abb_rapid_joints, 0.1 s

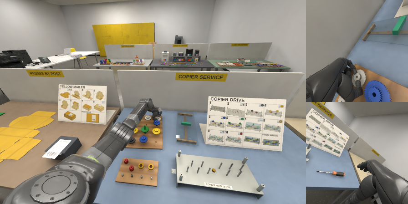R joints -31 63 45 131 57 -52 22, 406 -412 221, 42 2 -91, 91 5 42, 96, tips 15 -12 123, 21 106 124, 4 106 125, -13 107 122, -28 104 102. L joints 56 31 -13 37 41 -56 -21, 649 474 15, 0 0 -100, -100 -1 0, 8, tips 18 -30 106, 19 -63 108, 6 -43 65, -10 -41 58, -21 -40 53. Torso joints 295. Base. Head 38 30. Camera 82 55 609, 66 53 -52, 62 -79 -2
T_ROB_R: MoveAbsJ [-30.8,62.7,44.6,130.9,56.9,-52.0,22.0], vmax, fine, tool0;
T_ROB_R: g_MoveTo 96.0;
T_ROB_R: Set_thumb [15.0,-12.1,123.1];
T_ROB_R: Set_index [21.1,105.7,124.2];
T_ROB_R: Set_middle [4.0,106.3,125.3];
T_ROB_R: Set_ring [-12.5,106.7,121.6];
T_ROB_R: Set_little [-28.2,104.4,102.2];
T_ROB_L: MoveAbsJ [55.7,31.2,-13.1,36.7,41.4,-56.2,-20.7], vmax, fine, tool0;
T_ROB_L: g_MoveTo 8.3;
T_ROB_L: Set_thumb [17.8,-29.8,106.4];
T_ROB_L: Set_index [18.8,-62.8,108.0];
T_ROB_L: Set_middle [6.2,-43.3,65.3];
T_ROB_L: Set_ring [-9.6,-40.8,58.2];
T_ROB_L: Set_little [-21.2,-39.8,53.0];
Set_torso [295.5];
Set_base [0.0,0.0,0.0];
Set_head [38.0,29.9];

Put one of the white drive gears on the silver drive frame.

T_ROB_R: Set_thumb [14.9,-12.0,123.1];
T_ROB_R: Set_ring [-12.6,106.7,121.6];
T_ROB_L: MoveAbsJ [55.5,31.9,-13.1,39.5,41.0,-58.3,-19.2], vmax, fine, tool0;
T_ROB_L: g_MoveTo 0.0;
T_ROB_L: Set_thumb [17.8,-34.9,104.6];
T_ROB_L: Set_index [19.8,-54.6,104.4];
T_ROB_L: Set_middle [6.2,-44.3,63.9];
T_ROB_L: Set_ring [-9.7,-41.1,57.6];
T_ROB_L: Set_little [-21.2,-40.9,51.5];
